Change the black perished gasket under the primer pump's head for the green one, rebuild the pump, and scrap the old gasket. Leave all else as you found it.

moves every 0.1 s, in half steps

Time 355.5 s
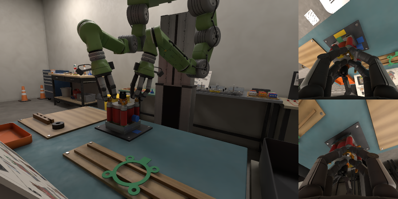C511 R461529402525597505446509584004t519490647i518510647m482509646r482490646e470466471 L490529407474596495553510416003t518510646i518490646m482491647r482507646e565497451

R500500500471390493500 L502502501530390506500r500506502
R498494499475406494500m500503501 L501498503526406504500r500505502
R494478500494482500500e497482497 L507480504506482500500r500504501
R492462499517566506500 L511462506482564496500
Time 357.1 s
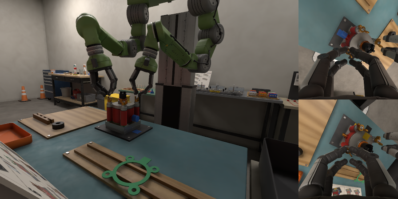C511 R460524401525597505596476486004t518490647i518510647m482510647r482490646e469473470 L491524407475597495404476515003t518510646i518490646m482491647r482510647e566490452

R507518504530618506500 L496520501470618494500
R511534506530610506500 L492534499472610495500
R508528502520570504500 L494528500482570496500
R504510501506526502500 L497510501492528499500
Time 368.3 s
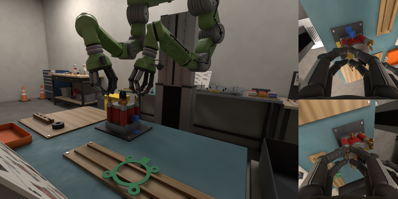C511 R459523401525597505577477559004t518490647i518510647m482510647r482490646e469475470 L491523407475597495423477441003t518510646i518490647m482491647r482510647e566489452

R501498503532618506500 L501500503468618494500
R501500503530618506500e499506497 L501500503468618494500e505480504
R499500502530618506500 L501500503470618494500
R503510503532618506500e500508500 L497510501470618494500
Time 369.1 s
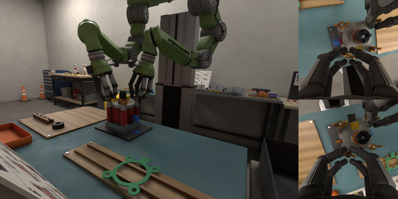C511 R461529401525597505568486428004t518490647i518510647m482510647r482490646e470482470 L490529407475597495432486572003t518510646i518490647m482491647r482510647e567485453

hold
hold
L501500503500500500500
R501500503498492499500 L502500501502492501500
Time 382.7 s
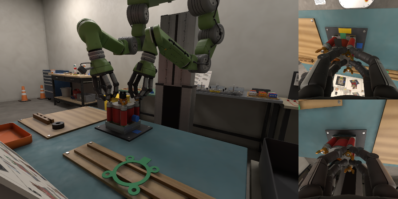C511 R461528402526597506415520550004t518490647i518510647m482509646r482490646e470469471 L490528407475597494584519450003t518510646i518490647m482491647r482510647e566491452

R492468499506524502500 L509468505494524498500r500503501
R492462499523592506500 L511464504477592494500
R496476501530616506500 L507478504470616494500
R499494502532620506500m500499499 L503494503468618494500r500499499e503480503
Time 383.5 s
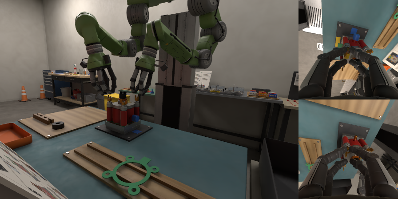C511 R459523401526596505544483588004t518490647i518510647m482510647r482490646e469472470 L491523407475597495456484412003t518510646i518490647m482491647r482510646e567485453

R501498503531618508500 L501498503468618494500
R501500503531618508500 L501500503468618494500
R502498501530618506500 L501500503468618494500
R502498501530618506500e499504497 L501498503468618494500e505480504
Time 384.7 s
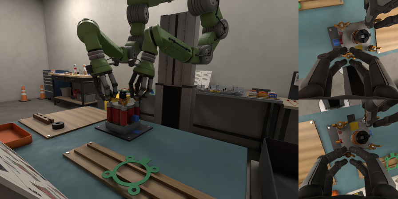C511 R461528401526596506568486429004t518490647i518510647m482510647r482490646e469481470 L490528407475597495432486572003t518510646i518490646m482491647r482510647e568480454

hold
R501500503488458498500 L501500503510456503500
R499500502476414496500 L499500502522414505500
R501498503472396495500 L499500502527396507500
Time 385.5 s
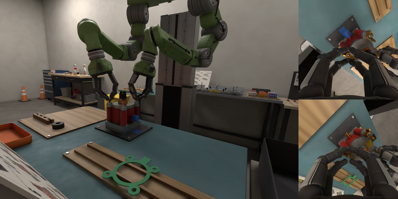C511 R461528401526596505589474538004t519490647i518510647m482510646r482490646e470477471 L490528407475597495411474462003t518510646i518490646m482491647r482510647e568483453

R501498503480424496500 L499500502520426504500
R501498503484444497500 L501500503516444503500
R499496502490464499500t500497500i500503500m500503500r500497500 L504496501510464501500t500503500i500497500m500497500r500503500
R497484501497496501500t500496500i500504500m500504500r500496500 L506482502500494500500t500504500i500496500m500495500r500504500
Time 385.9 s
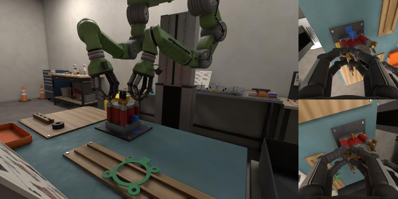C511 R461528401525597505569478569007t519488647i518511647m482511646r482489646e470475471 L490528407475597495430478432006t518511646i518489647m482489647r482511647e568485453

R496470501504520501500 L507470504494518500500m500496500r500504500
R494470500504516501500 L507472504t500502500
R496480501500494500500 L506480502502496501500
R497490501488452498500 L504490501514452502500e498496499
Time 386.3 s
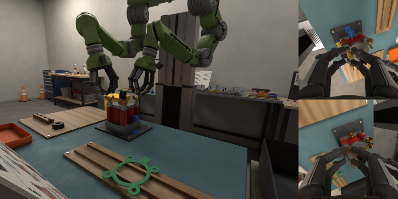C511 R459523401525597505571478567012t518486647i518514647m482514647r482486647e469473470 L491523407474596495429477433011t518514646i518486647m482486647r482514647e568483453

R499496502478412497500 L502496501524412504500
R503498503473394499500e506476506 L499498502528394499500
R506498502473392506500 L496498501526392492500
R508498502477406511500 L495498503523408489500
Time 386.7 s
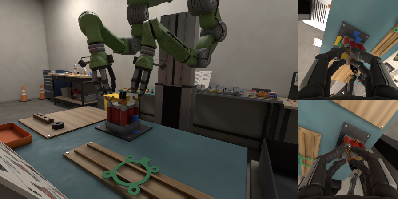C511 R460522401520598504505495600012t519486647i518514647m482514647r482486647e470469471 L491522407481598495495494400012t518514646i518486647m482486647r482514647e565484451

R505498504483428513500 L495498503516428489500
R503496503491460510500 L497498501509458492500
R503498503497486503500
hold
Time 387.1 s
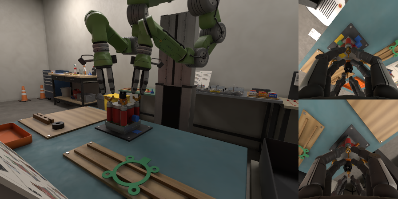C511 R460522401514599503480500598012t518486647i518514647m482514647r482486647e473468474 L490522407486599497520500402012t518514646i518486647m482486647r482514647e561484449

hold
R504510501 L500510500
R506520502 L497520501
R506526502 L497524501
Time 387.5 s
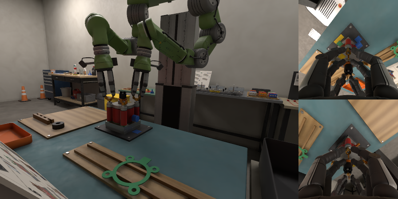C511 R461525401514599503480500598012t519486647i518514647m482514647r482486647e473469474 L490525407486599497520500402012t518514646i518486647m482486647r482514647e561485449

R506522502 L497520501
R504514501 L497512501
hold
L501498503
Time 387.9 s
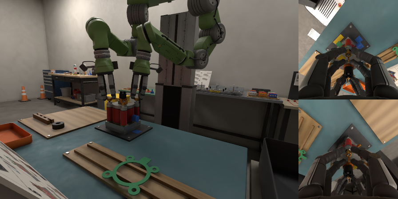C511 R461528401514599503480500598012t518486647i518514647m482514647r482486647e473471474 L489528407486599497520500402012t518514646i518486647m482486647r482514647e561486449

Rt500503500i500497500m500497500r500503500 Lt500497500i500503500m500503500r500497500
R501498503t500505500i500494500m500495500r500505500 Lt500495500i500505500m500505500r500495500
Rt500505500 Lm500505500r500495500
Rt500505500i500494500m500495500r500505500 Lt500495500i500505500m500505500r500495500
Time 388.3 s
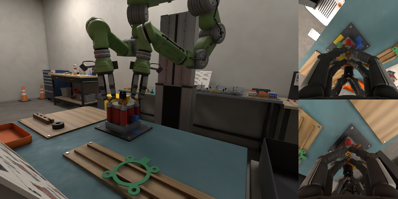C511 R461528401514599503480500598002t519491647i518509647m482510647r482491647e473471474 L489527407486599497520500402003t518509646i518490647m482490647r482510647e561486449

Rt500505500i500494500m500495500r500505500 Lt500495500i500505500m500505500r500495500
Rt500501500i500498499m500499500r500503500 Lt500499500i500501500m500501500r500499500
Rt500507496i500489494m500490495r500509495 Lt500494497i500510495m500510495r500490495
Rt500513493i500480489m500481490r500518490 Lt500488494i500519490m500519490r500481490
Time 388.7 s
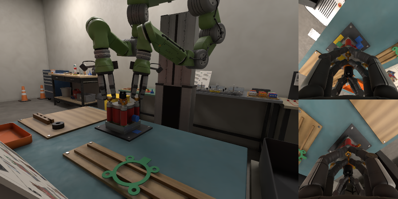C511 R461528401514599503480500598000t519492647i518508647m482508647r482493646e473471474 L489527407486599497520500402000t518508647i518492647m482492647r482508647e561486449

Rt500518490i500475485m500476486r500523486 Lt500484491i500524486m500524486r500476486
R501494503t500517491 L502494501
R501488503r500522488 L502490501
R501484503i500476487 L501484503
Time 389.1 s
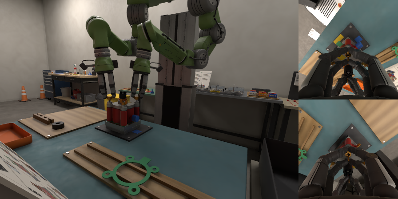C511 R461526401514599503480500598000t519493646i518507646m482507646r482493646e473471474 L489526407486599497519500402000t519507646i518493646m482493646r482507646e561485449

R501480503 L501480503t500488494i500519490m500519490r500481490
R502478501 L501478503501500498500t500490495i500516492m500516492r500484492
R500480500 L499480502
R500486500 L499488502
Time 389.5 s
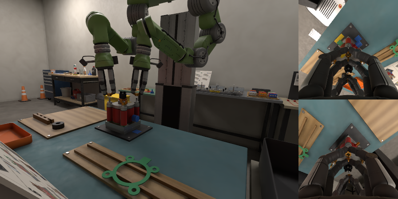C511 R461523401514599503480500598000t519493646i518507646m482507646r482493646e473469474 L489522407487599497520500402000t519507646i518493646m482493646r482507646e560484448

hold
R501498503 L502498501
hold
R499500504 L504498499
R480500508 L514500483
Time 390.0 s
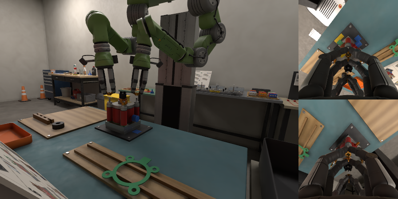C511 R461522401514599503480500598000t519493646i518507646m482507646r482493646e473469474 L490522407487599497519500402000t519507646i518493646m482493646r482507646e560483448

R457502515 L527504463
R429508523 L543508438
R413514528 L552514425
R409530527 L553532421t500489494m500517491r500483491
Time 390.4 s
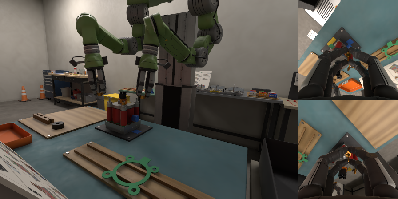C511 R448524406514599503480500598000t519493646i518507646m482507646r482493646e469468475 L498524395486599498519501402000t519507646i518493646m482493646r482507646e560483447

R415550527 L548554425t500487493i500519490m500519490r500481490
R429570523 L538576441t500485492i500521488m500522488r500478488
R444582517 L530590455i500522488r500477488
R455584515 L525590464
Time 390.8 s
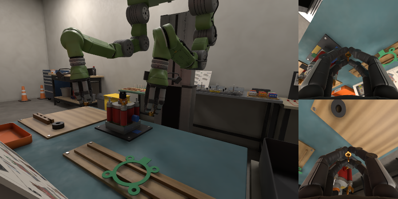C511 R432538410515599503480500598000t519493646i518507646m482507646r482493646e463473474 L506539382487599498519501402000t519507646i518493646m482493646r482507646e559488445

R462576513 L520580471m500523488
R473558510 L513562481
R483540507 L508544488
R492532506 L506532494
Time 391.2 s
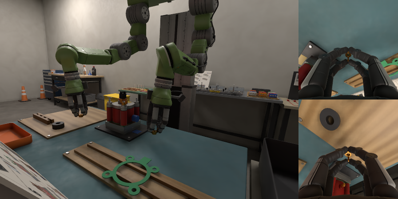C511 R425551412514599503480500598000t519493646i518507646m482507646r482493646e460477473 L509553376487599498519501402000t519507646i518493646m482493646r482507646e559491443

R497530503 L505530497t500487494i500519491m500519490r500481490
R497528501 L502530501t500490495i500515493m500516492r500484492
R499526502 L502528501
R501516503 L500516500
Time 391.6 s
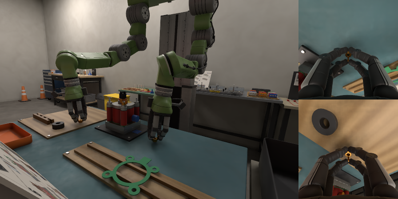C511 R425558412514599503480500598000t519493646i518507646m482507646r482493646e459478472 L509559376487599498519500402000t519507646i518493646m482493646r482507646e559492443

L500504500i500516492
hold
hold
Rt500512494i500482491m500483492r500517492 Lt500492496i500512494m500512494r500488494
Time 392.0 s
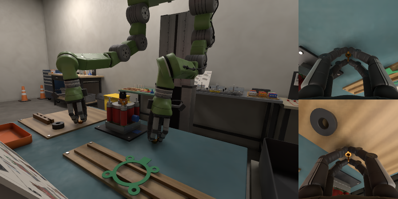C511 R425558412514599503480500598000t519493646i518507646m482507646r482493646e459479472 L509560376487599497519500402000t519507646i518493646m482493646r482507646e559492442

Rt500504498i500493497m500494497r500506497 Lt500497499i500504498m500504498r500496498
Rt500499500i500501500m500501500r500499500 Lt500501500i500499500m500499500r500501500
Rt500499500i500501500m500501500r500499500 Lt500501500i500499500m500499500r500501500
Rt500498500i500502500m500501500r500499500 L501500503t500502500i500499500m500499500r500501500
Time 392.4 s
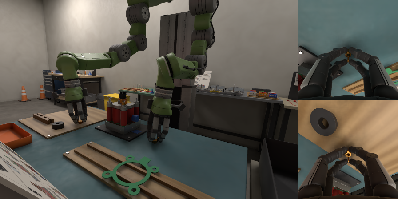C511 R425558412514599503480500598002t519491646i518509647m482509646r482491646e459479472 L509560376487599497519500402002t519509646i518491646m482491646r482509646e559492442

Rt500498500i500502500m500502500r500498500 Lt500502500i500498500m500498500r500502500
Rt500496500i500504500m500504500r500496500 Lt500504500i500497500m500497500r500503500
Ri500503500 Lt500502500
R500498500i500503500m500502500 Lt500502500i500497500m500497500r500503500
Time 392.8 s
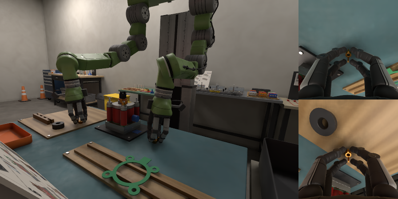C511 R425558412514599503480500598009t519487647i518512647m482513646r482488646e459479472 L509560376487599497519500402008t519512646i518488646m482488646r482512646e559492443

Rm500501500r500498500
Lt500501500m500498500
R501492503 L502492501
R499484502t500499500 L504484501t500501500
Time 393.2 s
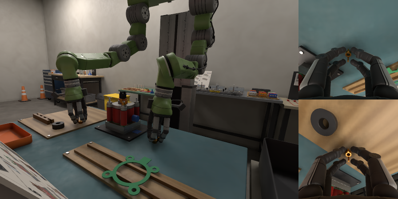C511 R425557412514599503480500598011t519487646i518514647m482513646r482487646e459479472 L509559376487599497520500402011t519513646i518487646m482486646r482514646e559492443

R497472501 L506472502
R497464501500502500500t500503500i500497500m500498500r500502500 L503464503499504502500t500498500i500502500m500503500r500498500
R508462502499516497500t500502499i500496499m500497499r500503499 L498462506499518502500t500498499i500503499m500504499r500496499
R523464506501536496500t500507497i500489495m500490496r500510496 L489462507499536502500t500493498i500511496m500511496r500489496
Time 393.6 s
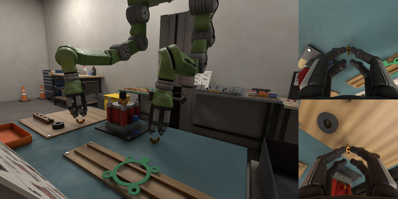C511 R425551412515599501488501599006t519489646i518511646m482511646r482489646e460477474 L509552376486599498511500401007t519512646i518489646m482489646r482511646e559491443

R537452508502558494500t500501500i500499500m500500501r500501500 L480450508499558504500t500499500i500501500m500501500r500499500
R549440512500574494500t500505499i500493498m500494498r500506498 L473436510499576508500t500496498i500507497m500507497r500493497e488472479
R554434514501584492500t500498502i500503502m500502502r500497502 L470428513499586508500t500501501i500497502m500497502r500503502e483464475
R556432514501588490500t500502500i500497499m500496499r500503500 L470428513499590508500t500498500i500503499m500504499r500496499
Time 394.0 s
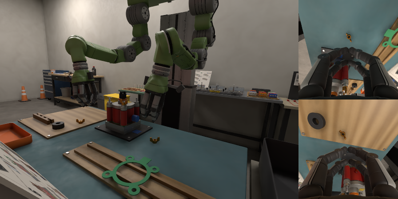C511 R435538414518598492542500591000t519491646i518507645m482508645r482492645e466478482 L503539379482598506457498410000t519509645i518493645m482492645r482508645e557486440

R557436512501588490500t500508497i500489495m500488495r500512496e534498545 L471432512499592508500t500492497i500511495m500512495r500488495
R557444512501588490500t500499500i500503501m500502501r500498501 L469440511499592508500t500501501i500497501m500498501r500502501
R565452513503590490500 L461448515499592508500
R577458515501590490500 L454456519499592508500
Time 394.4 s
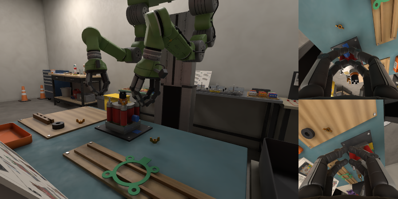C511 R448527416515597482588495547002t519490646i518508646m482509646r482491646e474479492 L496527382485597518410494456002t519509646i518491645m482491646r482509646e551478433

R589470519501588490500t500499501 L443466521499590510500
R594480520501586490500 L434476527499590510500i500499501
R587490518501580490500 L439484526497586510500
R573496514501572492500 L448492523498578508500
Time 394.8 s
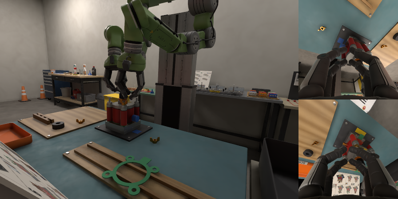C511 R466523420507597475599489488004t519490647i518510646m482509646r482490646e481483505 L483522387492597524402488518004t519510646i518489647m482491646r482509646e542470427

R553510507502550494500 L463508517498552506500
R534522499501524496500 L476520515501526504500
R518532495 L489532513
R509532492 L496532511499502502500
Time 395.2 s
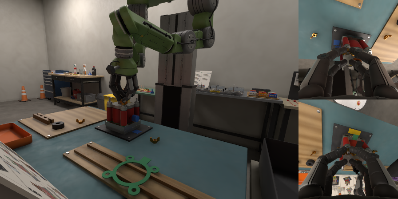C511 R472528419505597475595488472004t519490647i518510646m482509646r482490646e482486509 L478527390495597526408486536004t519510646i518490647m482491646r482509646e538470426

R504522495498500499500 L501520509
L503506505
hold
hold
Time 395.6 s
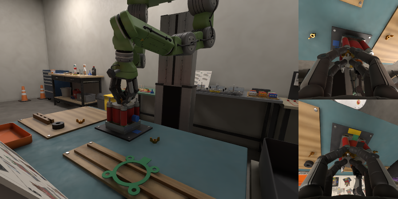C511 R472530419505596474595487472004t519490647i518510646m482509646r482490646e482487509 L478529391495597525408486536004t519510646i518490647m482491646r482509646e538471427

R501498504500474506500 L500500500501474492500
R499498504498446514500 L501500498502446486500
R499498502496428520500 L501500498504426482500
R501498503495416522500 L502500501505414478500
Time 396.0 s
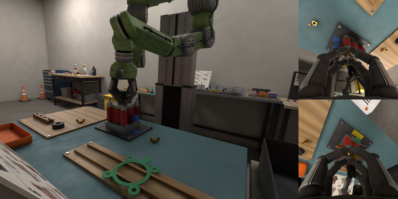C511 R472529419505597474599498511004t519490647i518510646m482509646r482490646e482486509 L478529390495597525400495496004t519510646i518490647m482491646r482509646e538473427

R503498503496404526500 L501498503504404474500
R501500503495394528500 L502498501506392470500r500502501
R501502503494390530500m500502501e501484504 L502500501506388470500
R501502504494390530500 L502500501506386470500
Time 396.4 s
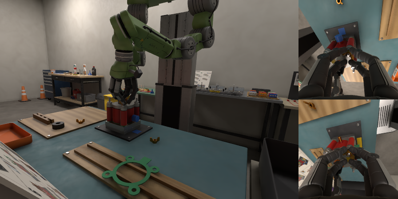C511 R472529419505597475562517576004t519490647i518510646m482508646r482490646e482484509 L478529390495597525433515427004t519510646i518490647m482491646r482508646e538476426

R501502504494390530500m500504502 L501500503506386470500r500503501
R501502503494390530500 L502500501506386470500
R500500500493390529500m500504501 L502500501506388470500r500503501
R499500502493388529500 L502500501507386471500
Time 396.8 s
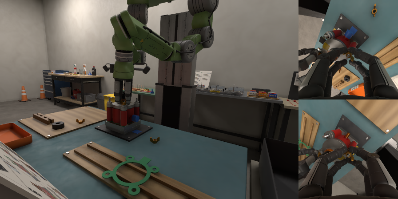C511 R472529419505597475485526595004t519490647i518510646m482510647r482490646e482481510 L478529390495597525512525404004t519510646i518490647m482491646r482510646e538480426

R499498502493390529500 L501500503507386471500r500503501
R499498502494390530500 L501500503506386470500
R501498503494390530500e499482502 L499498502506388468500r500502501
R501496503494404525500 L500496500506402475500
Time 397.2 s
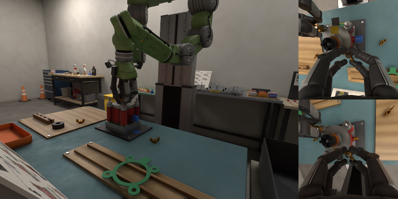C511 R472529419505597475417518553003t519490647i518510646m482511647r482490646e482479510 L478529390495597525582518446003t519510646i518490647m482491646r482511647e537483426

R500480506499480504500e501504503 L501478496501480496500r500501501e499478496
R499464510504566482500 L502462492496564518500r500499500e499454496
R499470508505610472500m500499500 L504468495495610528500
R502488507506618470500 L504488499494618530500
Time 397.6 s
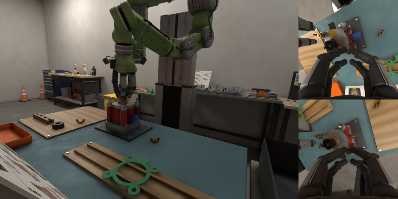C511 R472524420505596474451525584004t519490647i518510646m482512647r482490646e482479510 L478524389495597525548525416004t519510646i518490647m482491646r482511647e537476425

R501498503508618469500 L502498501494618532500r500499499
R502498501508618469500m500499500 L500500500494618532500
R500498500506618468500 L502500501494618532500
R500500500506618470500 L501498503494618532500
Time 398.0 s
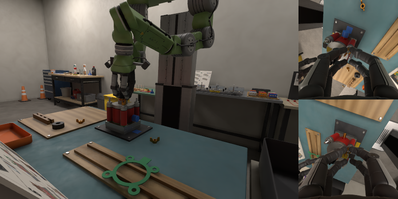C511 R472524420505597474537522590004t519490647i518510646m482511647r482490646e482483510 L478524389495596526462522410004t519510646i518490647m482491646r482510646e537473425

R502500501506618468500 L501498503492618531500
R504498501506616468500 L501498503492618531500
R501498503506618468500 L501498503494618532500
R501500503508618469500 L501498503494618532500
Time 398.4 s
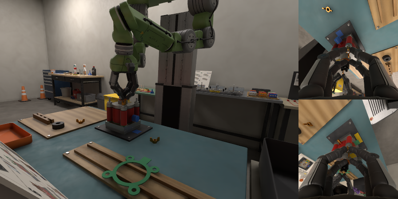C511 R472524420505596474595503530004t519490647i518510646m482511647r482490646e482486509 L478524389495597526404503471004t519510646i518490647m482491646r482510646e537469426

R502500501508618469500 L502500501494618532500
R500502500506618470500 L501502503494618532500
R501520496506618470500 L500520506494618532500
R505534491506610470500 L501534511493610529500
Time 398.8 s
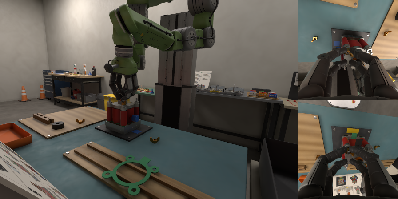C511 R472527419505597474584482448004t519490647i518510646m482511647r482490646e482489508 L478527389495597526417482553004t519510646i518490647m482491646r482510646e538466426

R504526493504570480500 L501528509496570518500
R501510498
R501500503500504500500 L499500502499504502500
L501498503
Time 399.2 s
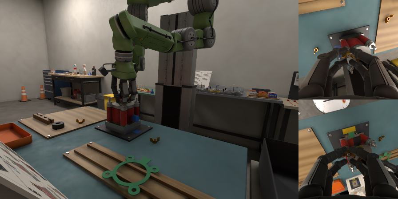C511 R472529419505597475570479432004t519490647i518510646m482511647r482490646e482491507 L478529390495597525431478569004t519510646i518490647m482491646r482510646e538467427

R501498503500500500500
R501500503499492502500 L502498501501490498500
R502500501496452511500 L502498501502452488500
R502500501494408523500e501486503 L502498501504410476500
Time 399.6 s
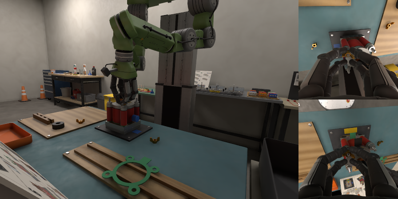C511 R472529419506597474584482450004t519490647i518510646m482511647r482490646e482491508 L478529390495597525416482552004t519510646i518490647m482491646r482510646e538467427

R502498501494388530500 L501500503506386470500
R501498503494382532500 L501498503506382468500
R501500503494382532500 L502498501506382468500
R501500503494382532500 L502500501506382468500r500501501
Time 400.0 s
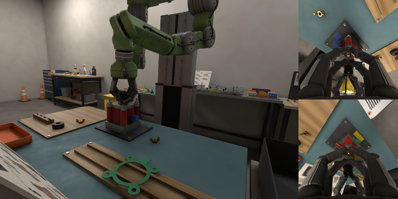C511 R472529418505597475595503532004t519490647i518510646m482509647r482490646e482488508 L478529390495597526405503469004t519510646i518490647m482491646r482509646e538471427

R501502503494382532500m500500499 L502500501506382470500
R501502504494382532500m500501500 L502502501506382468500
R501502504494382532500 L502502501506382468500
R499502502494382532500 L502502501506382468500r500503502
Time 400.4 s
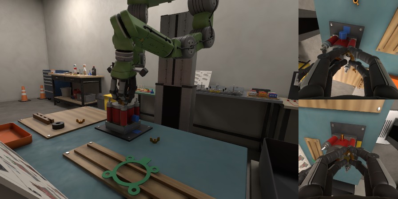C511 R472529419505597475535522591004t519490647i518510646m482508646r482490646e482486509 L478529390495597525464522409004t519510646i518490647m482491646r482509646e538475426

R499502502494382532500m500503501e501482504 L502500501506382468500e498510499
R499500502492382531500 L502500501506382468500
R499500502492382531500m500503501 L501498503506382468500r500502501
R499498502494382532500 L501498503506382468500
